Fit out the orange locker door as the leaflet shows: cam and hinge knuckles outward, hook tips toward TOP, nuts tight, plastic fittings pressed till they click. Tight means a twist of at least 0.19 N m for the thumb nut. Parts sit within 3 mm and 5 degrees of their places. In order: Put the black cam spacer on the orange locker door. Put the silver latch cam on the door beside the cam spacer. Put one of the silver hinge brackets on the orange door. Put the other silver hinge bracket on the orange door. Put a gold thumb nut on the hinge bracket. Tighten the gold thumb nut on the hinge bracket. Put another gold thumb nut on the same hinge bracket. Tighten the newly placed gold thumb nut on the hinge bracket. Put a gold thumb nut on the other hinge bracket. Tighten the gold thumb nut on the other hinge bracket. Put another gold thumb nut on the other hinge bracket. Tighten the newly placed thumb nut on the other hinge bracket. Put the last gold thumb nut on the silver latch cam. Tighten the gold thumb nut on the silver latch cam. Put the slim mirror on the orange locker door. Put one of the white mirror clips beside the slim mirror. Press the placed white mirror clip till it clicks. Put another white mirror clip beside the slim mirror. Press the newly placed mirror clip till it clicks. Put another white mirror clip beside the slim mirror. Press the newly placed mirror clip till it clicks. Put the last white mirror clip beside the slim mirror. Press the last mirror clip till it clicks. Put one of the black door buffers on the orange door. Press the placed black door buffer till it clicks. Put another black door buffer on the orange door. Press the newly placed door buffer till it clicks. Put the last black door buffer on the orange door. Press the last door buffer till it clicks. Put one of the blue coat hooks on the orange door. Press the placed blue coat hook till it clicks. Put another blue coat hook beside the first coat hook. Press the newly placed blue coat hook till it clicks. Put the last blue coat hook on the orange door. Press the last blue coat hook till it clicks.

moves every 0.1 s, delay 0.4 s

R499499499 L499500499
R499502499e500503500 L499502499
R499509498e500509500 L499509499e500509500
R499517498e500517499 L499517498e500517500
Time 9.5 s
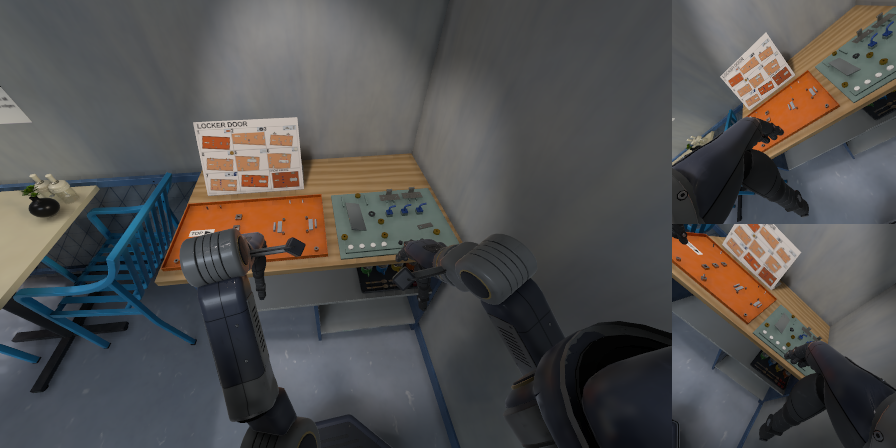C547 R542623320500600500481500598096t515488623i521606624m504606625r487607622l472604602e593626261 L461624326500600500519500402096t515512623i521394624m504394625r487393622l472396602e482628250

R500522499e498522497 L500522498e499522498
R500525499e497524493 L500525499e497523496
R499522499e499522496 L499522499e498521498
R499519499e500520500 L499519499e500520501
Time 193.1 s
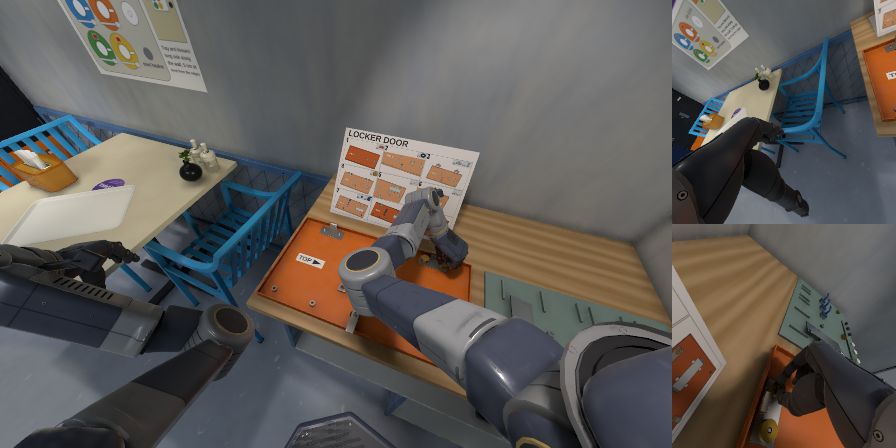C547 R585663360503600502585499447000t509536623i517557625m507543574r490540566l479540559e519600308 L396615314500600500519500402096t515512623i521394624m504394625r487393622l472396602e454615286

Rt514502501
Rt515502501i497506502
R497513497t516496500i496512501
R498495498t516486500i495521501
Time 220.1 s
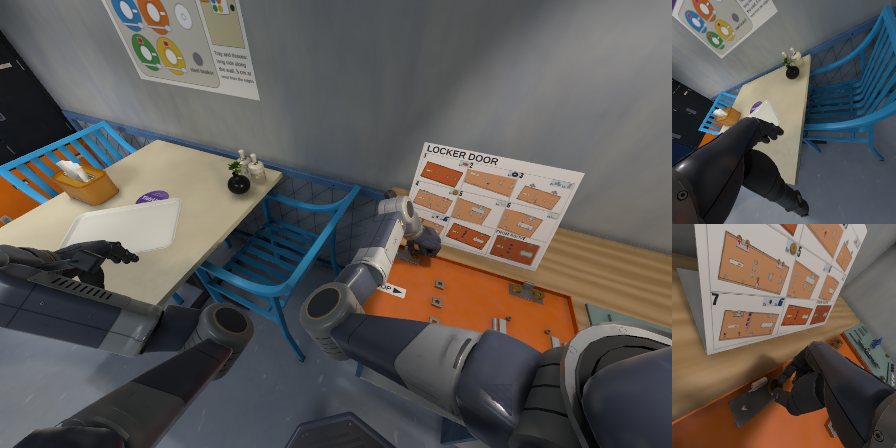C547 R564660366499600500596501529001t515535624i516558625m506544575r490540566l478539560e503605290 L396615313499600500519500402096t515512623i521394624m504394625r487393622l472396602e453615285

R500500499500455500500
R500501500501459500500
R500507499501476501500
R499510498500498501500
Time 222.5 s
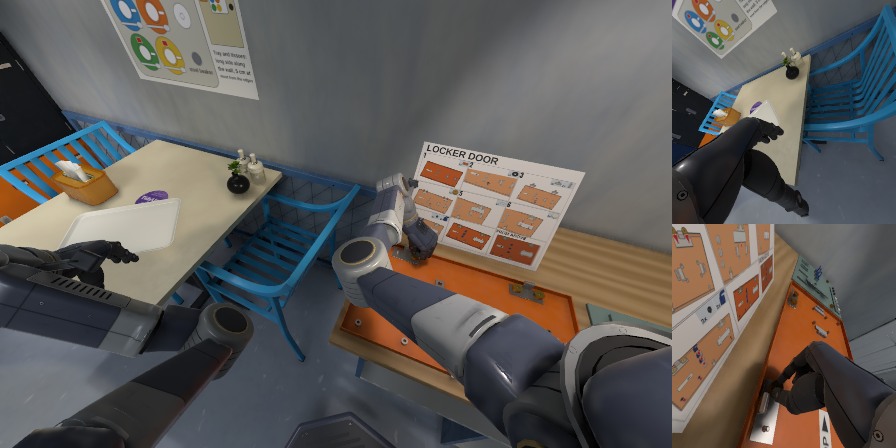C547 R564661366499600500590501456001t516535624i516558626m506544575r490540566l478539560e514596306 L396615313499600500519500402096t515512623i521394624m504394625r487393622l472396602e453614285

R501500499500455500500
R500499499501457499500e507518485
R500499499501458500500
R501500499500456500500
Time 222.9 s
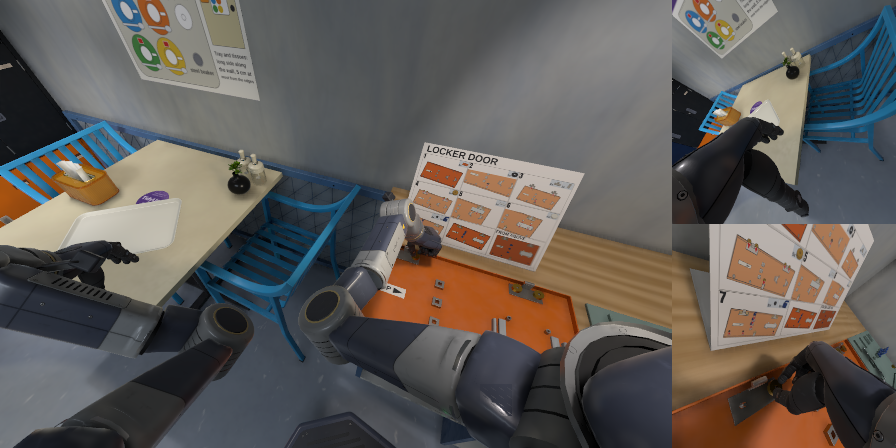C547 R564661366499600500593501536000t515535624i516558625m506544575r490540566l478539560e502606289 L396615313499600500519500402096t515512623i521394624m504394625r487393622l472396602e453615285

R500500500500454500500
R499503500500464501500
R500509498500483501500
R499509498500506501500
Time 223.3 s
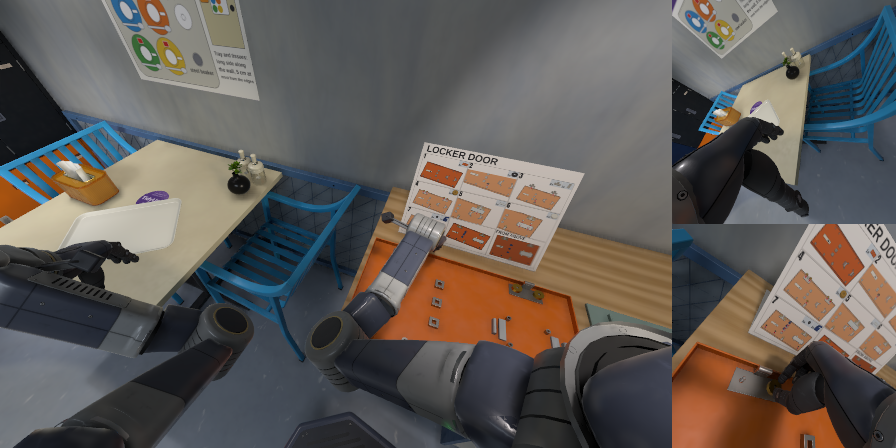C547 R565660366500600500552500585000t515535624i516558625m506544575r490540566l478539560e505614281 L396615313500600500519500402096t515512623i521394624m504394625r487393622l472396602e453615285

R499505498500529501500e478487496
R499505498499542501500
R499505498499544500500
R499506498499543500500t501500500
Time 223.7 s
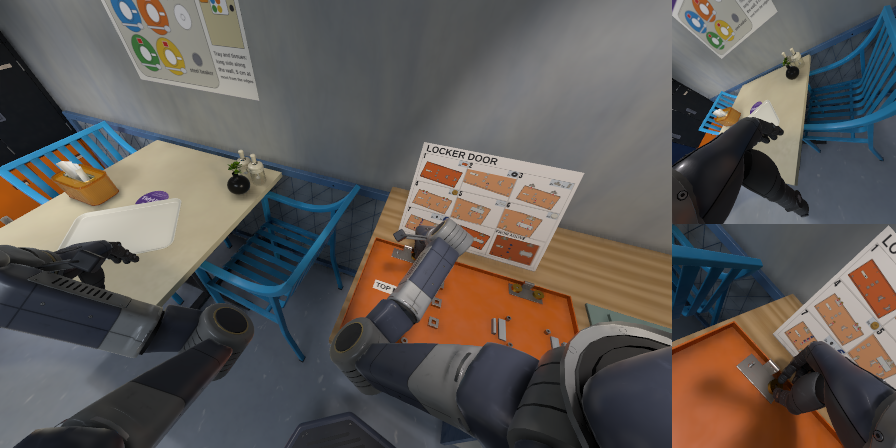C547 R565662366500600501515499599000t515535624i516557625m506544575r490540566l478539560e514621282 L396615313499600500519500402096t515512623i521394624m504394625r487393622l472396602e453615285

R499506498499543501500
R499505498499544501500t502500500
R500505499499545500500i500500501
R500505499499549500500
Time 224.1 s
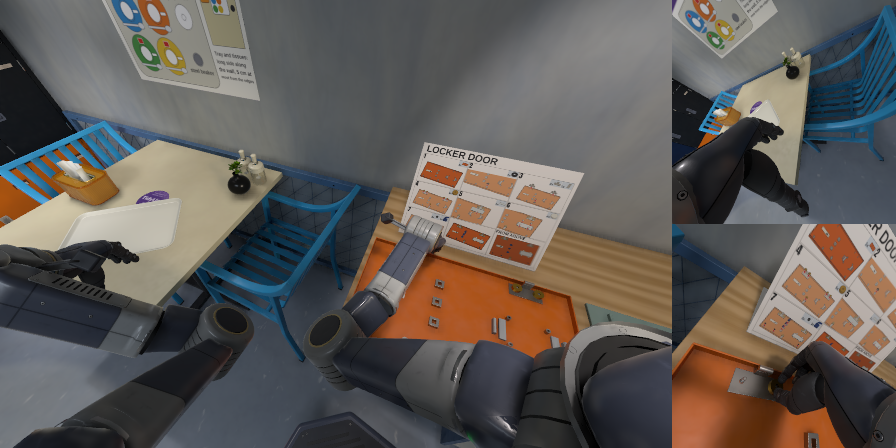C547 R565662366500600501568499573000t514536624i516558625m506544575r490540566l478539560e504613282 L396615314499600500519500402096t515512623i521394624m504394625r487393622l472396602e453615286

R500505499499554501500
R500506499499558501500t502500500e535475550
R500506499499559501500e547472551
R500505499500543500500e541480537
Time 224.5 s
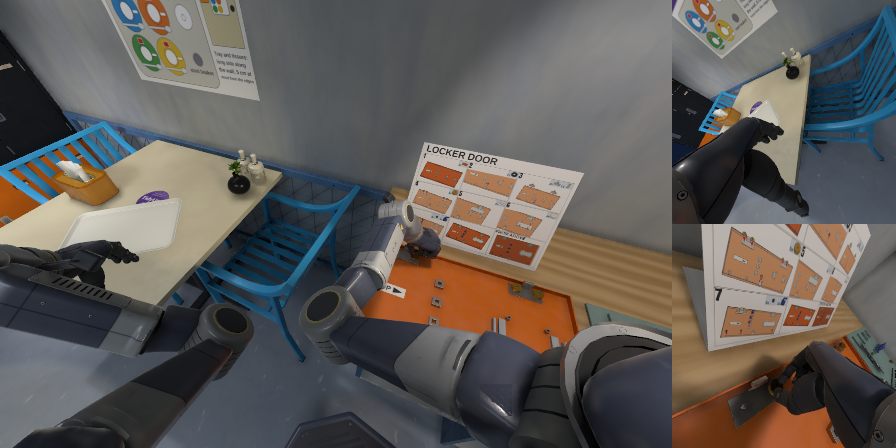C547 R565662366500600501599499515000t514536624i516557625m506544575r490540566l478539560e503606289 L396615314499600500519500402096t515512623i521394624m504394625r487393622l472396602e453615286

R501504499500519500500t501500501i500502500e522492516
R500504499500505501500t500500501i499503500
hold
Rt500499500
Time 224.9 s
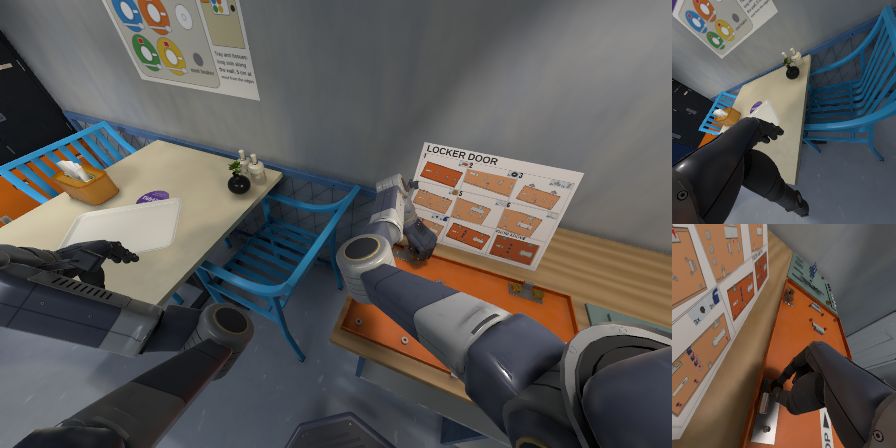C547 R565662366501600500574499433000t516536624i516556626m506544575r490540566l478539560e520594311 L396615314499600500519500402096t515512623i521394624m504394625r487393622l472396602e453615286

R500504498500499500500
R500501499500481500500i500502501
R500496500500459501500t499498500
R501495500500447500500e459520458
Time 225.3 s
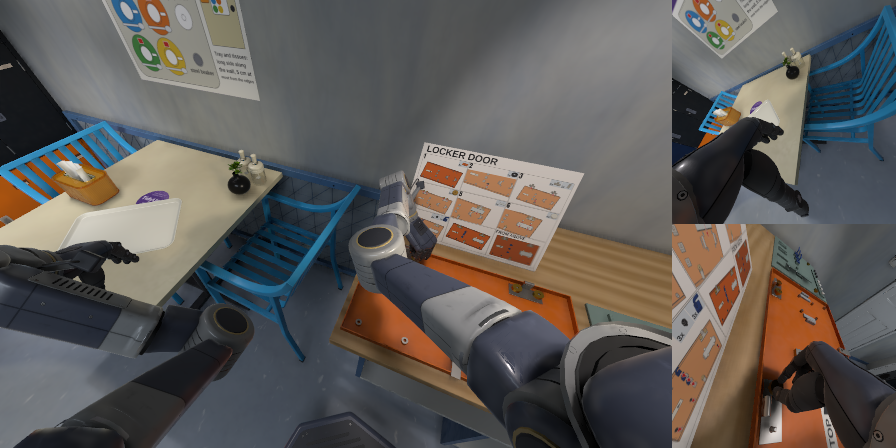C547 R565662366500600500572500430000t516537625i516558625m506544575r490540566l478539560e521594312 L396615313500600500519500402096t515512623i521394624m504394625r487393622l472396602e453615285

R501496499500443499500t499499500e465519456
R501497498500445499500i500499499e476518460
R501498499500450499500t500501500
R501499499500454499500e498520474
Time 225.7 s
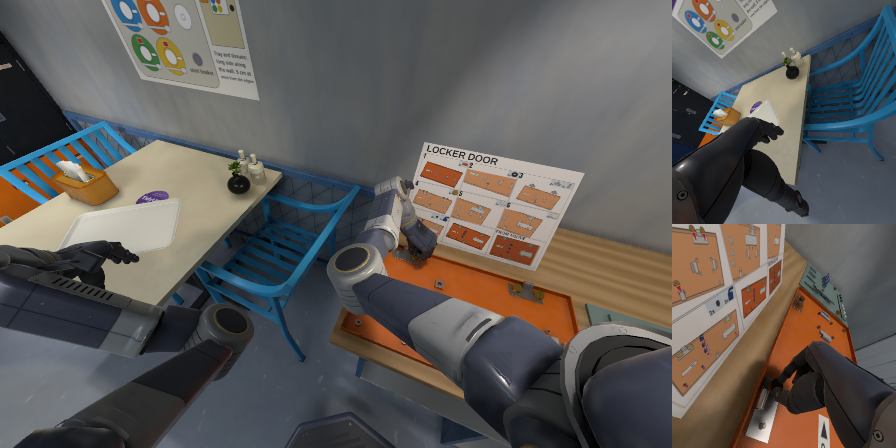C547 R564661366499600500597501475002t515535624i516560626m506544575r490540566l478539560e508600300 L396615313499600500519500402096t515512623i521394624m504394625r487393622l472396602e453615285

R501499499501456500500
R501499500501458500500
R501500500500458500500
R501500499500456500500
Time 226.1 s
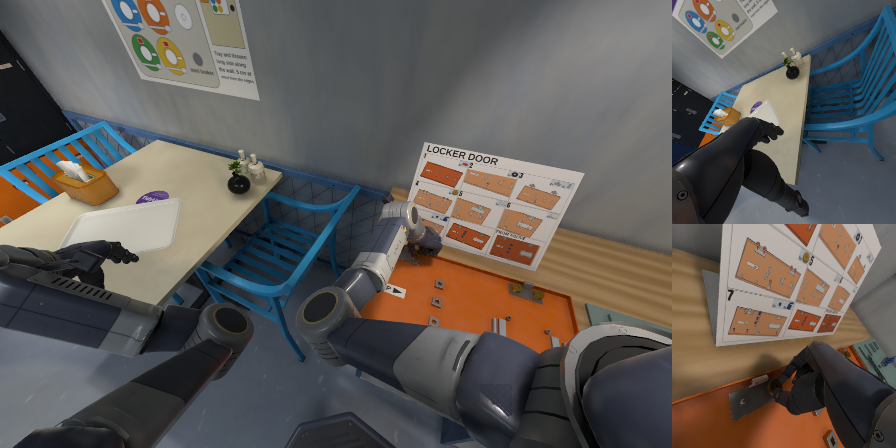C547 R564661366500600499587501550001t515535624i516558625m506544575r490540566l478539560e501608285 L396615313499600500519500402096t515512623i521394624m504394625r487393622l472396602e453615285

R500500499500456500500
R499505499500470500500
R499510498500491501500
R499508498500516501500
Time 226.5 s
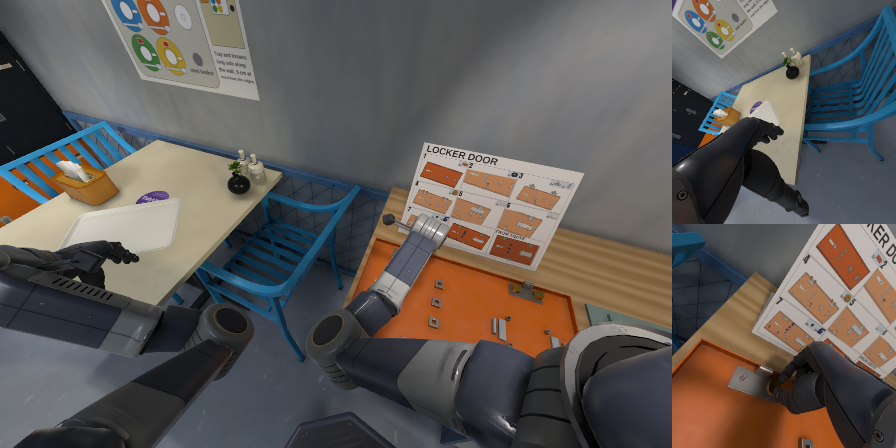C547 R565661366500600500539500592000t515536624i516558625m506544575r490540566l478539560e508616282 L396615313500600500519500402096t515512623i521394624m504394625r487393622l472396602e453615285

R499505498500536501500
R499505498499544501500
R499505498499544501500i500500501
R499505499499542501500t501499500
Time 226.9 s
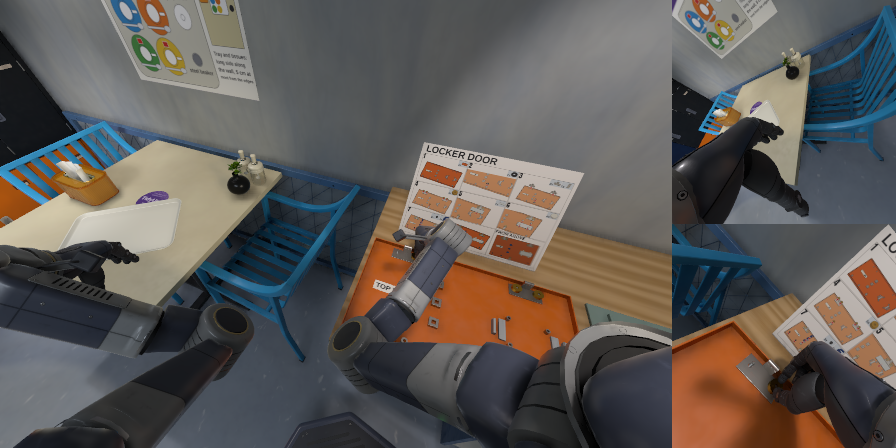C547 R565662366501600500524499597000t515536624i516558625m506544575r490540566l478539560e511620281 L396615313499600500519500402096t515512623i521394624m504394625r487393622l472396602e453615285

R499506499499542501500
R499506498499543500500
R499505498499544500500t501499500i499501500
R500506498499550501500
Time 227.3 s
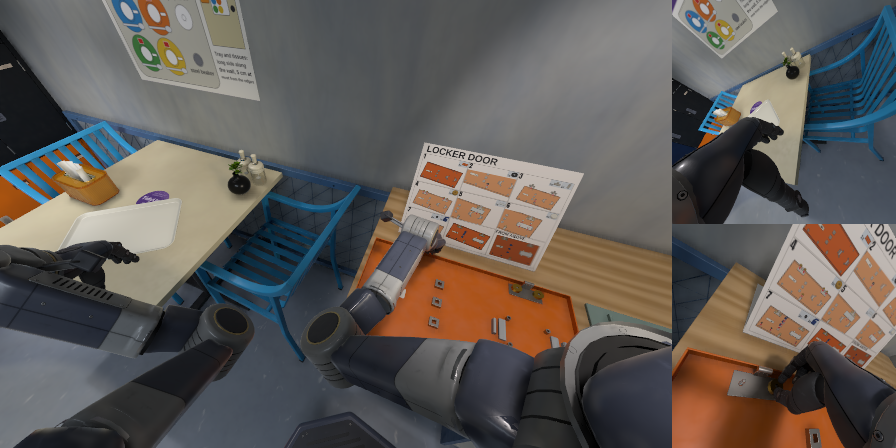C547 R565662366500600501578500563000t514536624i516558626m506544575r490540566l478539560e502609284 L396615314500600500519500402096t515512623i521394624m504394625r487393622l472396602e453615286

R500506498499556501500i499501500e526478546
R500505498499558501500t501500501e537474551
R500504498499556501500i499502501e548475549
R500500499499537500500
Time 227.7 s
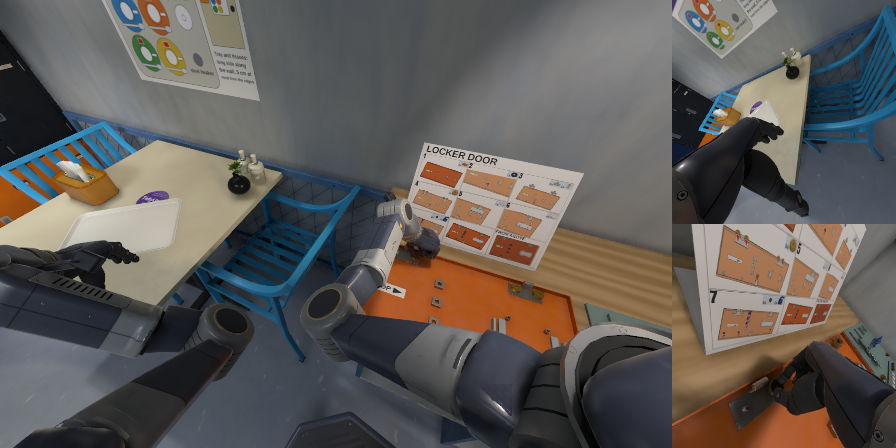C547 R565662366500600501600500510000t515536624i516557625m506544575r490540566l478539560e503606290 L396615314499600500519500402096t515512623i521394624m504394625r487393622l472396602e453615286

R500495499499511500500
R500495499500481501500i499502500
R500496499500456501500i500501500e462517466
R500497498500444500500t499500500i500500499e460522456
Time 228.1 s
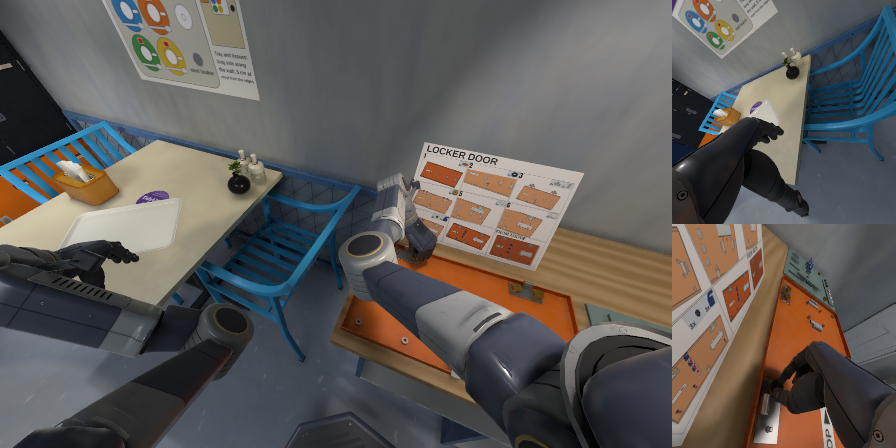C547 R565662366500600500575500434000t515536625i516557625m506544575r490540566l478539560e517595309 L396615313499600500519500402096t515512623i521394624m504394625r487393622l472396602e453615285

R500498498501443499500
R501498499501447499500t499500499e478517462
R502499500500451499500
R502500500500454499500e499519477
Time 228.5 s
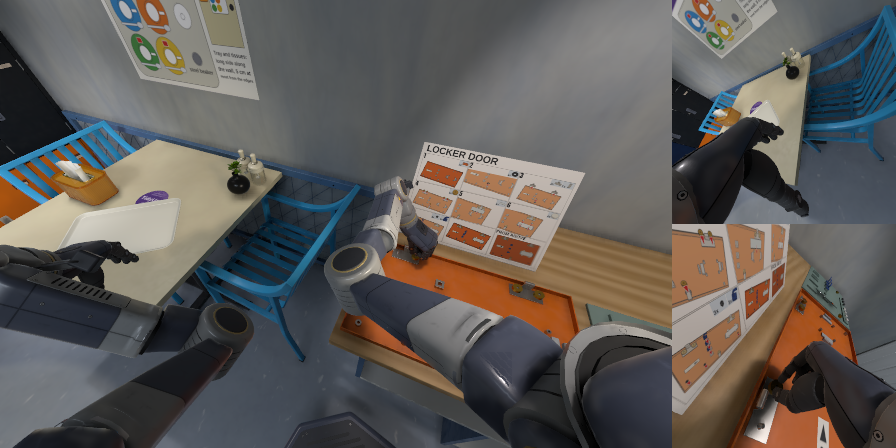C547 R564661366499600500595501468001t516535625i516559626m506544575r490540566l478539560e511597304 L396615313499600500519500402096t515512623i521394624m504394625r487393622l472396602e453615285

R501500499500456499500
R500499499500458500500
R500499499500457500500
R501500500500455500500
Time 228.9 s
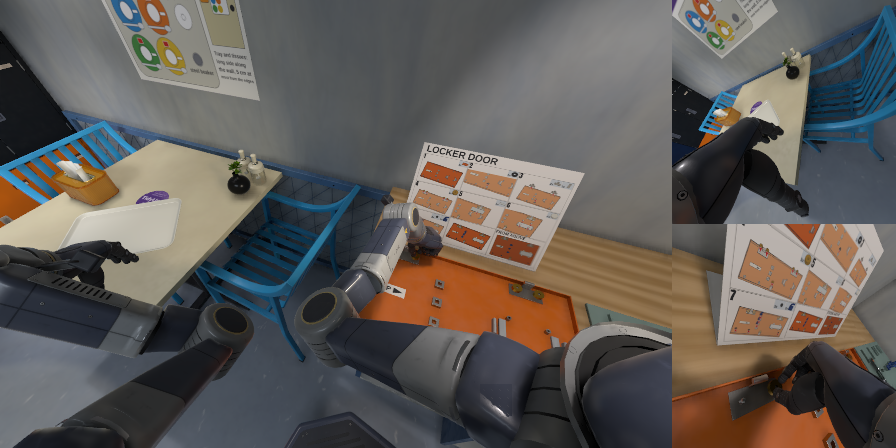C547 R564661366499600500589501545001t515535624i516558625m506544575r490540566l478539560e501605287 L396615313499600500519500402096t515512623i521394624m504394625r487393622l472396602e453615285

R500501500500458501500
R500506498500475501500
R499510498500496501500
R499507498500520501500
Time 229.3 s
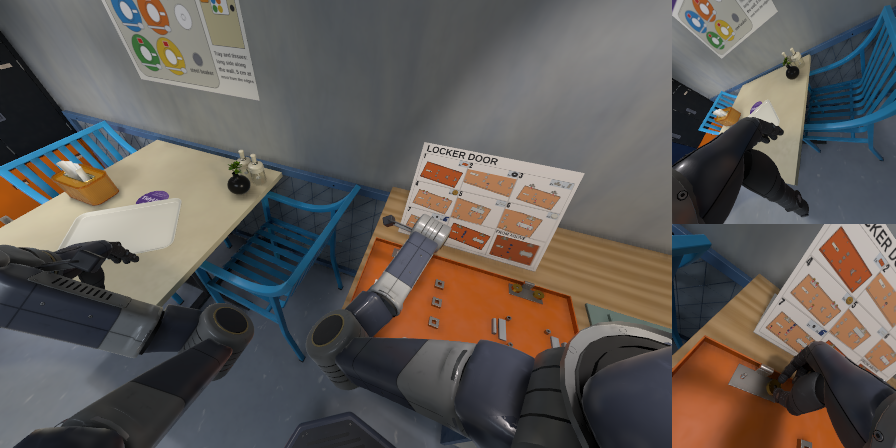C547 R565660366501600500535500594001t515535624i516558625m506544575r490540566l478539560e508616282 L396615313500600500519500402096t515512623i521394624m504394625r487393622l472396602e453615285

R499505498500538501500i500500501
R499505498499544501500
R498505498499542501500t501501501
R499506498499541500500
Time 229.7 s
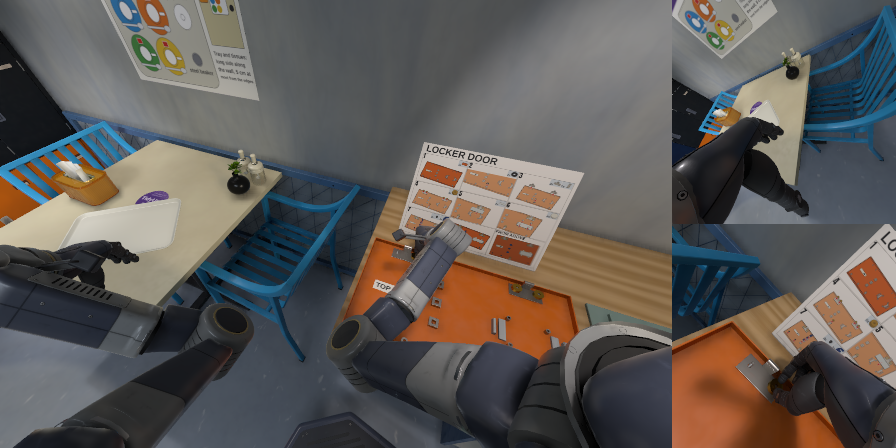C547 R565662366500600500520499598001t514535624i516558625m506544575r490540566l478539560e513620282 L396615313499600500519500402096t515512623i521394624m504394625r487393622l472396602e453615285

R499506498498542501500
R499506498498543501500t502500500
R500506499499544500500
R500506499499550500500
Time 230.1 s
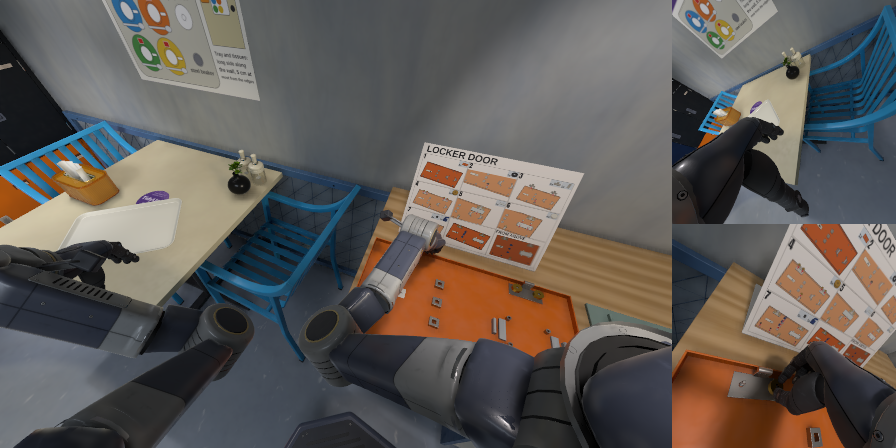C547 R565662366500600501574499567000t514536624i516558626m506544575r490540566l478539560e502611283 L396615314500600500519500402096t515512623i521394624m504394625r487393622l472396602e453615286

R500506499499556501500e528478546
R500506499499559501500e540474550
R500505499499555501500e549475547
R501504499499534500500
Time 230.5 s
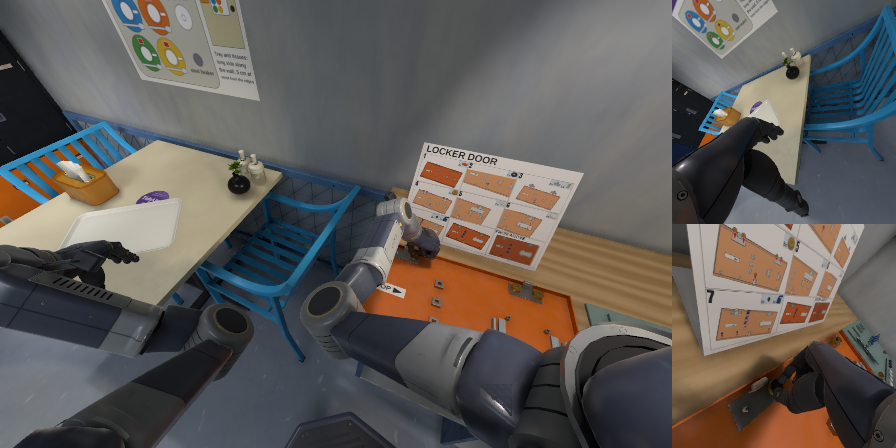C547 R565662366500600501600500508000t514536625i516558626m506544575r490540566l478539560e503605291 L396615314499600500519500402096t515512623i521394624m504394625r487393622l472396602e453615286

R501504499500512500500
Ri499501500
Ri499502500
hold
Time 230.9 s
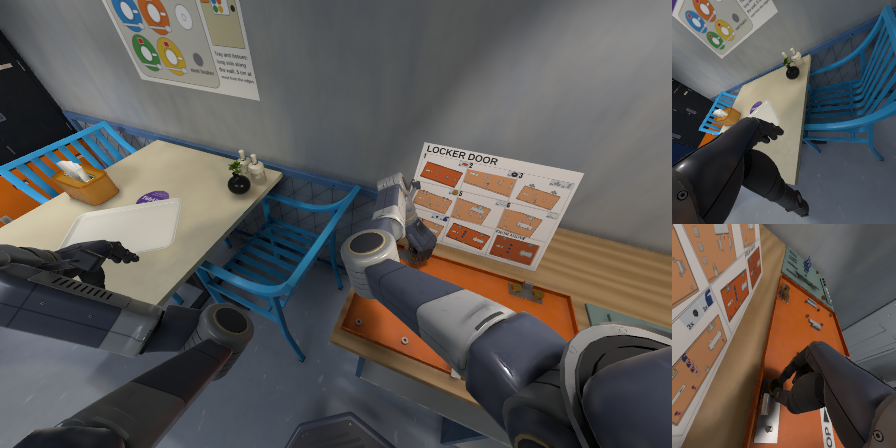C547 R564662366501600500573499431000t514535625i516557625m506544575r490540566l478539560e521593312 L396615314499600500519500402096t515512623i521394624m504394625r487393622l472396602e453615285

R501503499500491501500
R501498500500470501500t502500500
R501495500500452500500e459519462
R501495500500444499500e461520456
